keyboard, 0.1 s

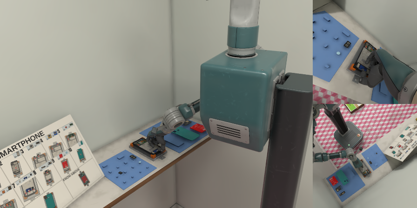R -37 748 1130, 0 100 0, -70 0 71, 14, tips 17 27 106, 17 68 108, 6 43 74, -10 40 66, -21 39 59. Base. Camera 1630, -2 41 91, 100 5 0

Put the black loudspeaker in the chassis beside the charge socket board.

> a10 r1 s8 q1 x3
